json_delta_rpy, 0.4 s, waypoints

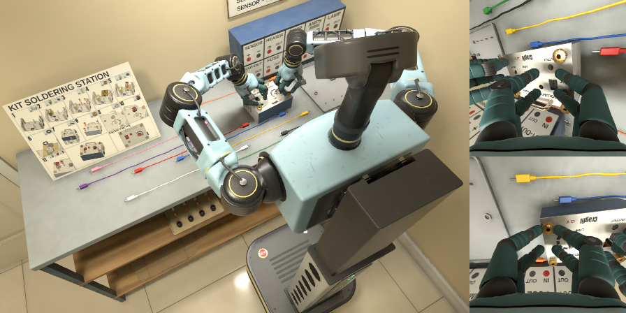R 506 -168 94, 9 0 -100, 2 100 0, 14, tips 18 -14 131, 19 16 131, -19 14 131, -19 -13 131. L 519 -48 92, -6 -49 -87, 10 86 -50, 22, tips 19 18 131, 19 -20 131, -19 -19 131, -19 18 131. Base. Camera -211 353 963, 51 -20 -84, -43 -90 -5

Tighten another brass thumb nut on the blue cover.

{"right": {"position": {"x": 0.8, "y": -2.0, "z": -4.6}, "rotation": {"roll": 0.2, "pitch": 0.1, "yaw": -6.0}, "grip": 0.14, "thumb": {"thumb_x": 0.0, "thumb_y": -1.0, "thumb_z": 0.0}, "index": {"index_x": 0.0, "index_y": 1.0, "index_z": 0.0}, "middle": {"middle_x": 0.0, "middle_y": -8.0, "middle_z": 0.0}, "ring": {"ring_x": 0.0, "ring_y": 8.1, "ring_z": 0.0}}, "left": {"position": {"x": -0.9, "y": -0.2, "z": -11.6}, "rotation": {"roll": 0.0, "pitch": 0.1, "yaw": -0.3}, "grip": 0.35, "thumb": {"thumb_x": 1.0, "thumb_y": 18.5, "thumb_z": 3.1}, "index": {"index_x": 0.0, "index_y": 0.1, "index_z": 0.1}, "middle": {"middle_x": 0.0, "middle_y": -0.2, "middle_z": 0.0}, "ring": {"ring_x": 0.0, "ring_y": 17.9, "ring_z": 3.0}}, "base": {"forward": 0.0, "left": 0.2, "turn_left": 0.0}}
